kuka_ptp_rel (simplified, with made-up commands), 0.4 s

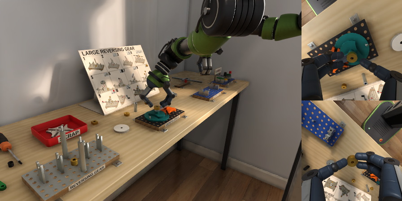R joints 1 -20 111 -30 -63 -129, 377 -277 953, 0 0 -100, -70 71 0, 16, tips 0 -17 129, 12 15 130, -12 17 131. L joints -40 5 70 -40 -83 -76, 426 28 863, 0 0 -100, 56 83 1, 33, tips 0 26 129, 12 -25 131, -12 -24 130. Torso joints 835. Base. Camera -21 654 1177, 57 -74 -35, -79 -62 2

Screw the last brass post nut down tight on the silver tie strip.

R: PTP_REL {A1 -15.99, A2 3.50, A3 -3.28, A4 -4.40, A5 -6.78, A6 10.84}
R: GRIP(1.5)
R: SET_thumb({thumb_x 0.0, thumb_y -1.4, thumb_z 1.5})
L: PTP_REL {A1 6.09, A2 -8.57, A3 19.61, A4 0.46, A5 -4.82, A6 -12.00}
L: GRIP(33.3)
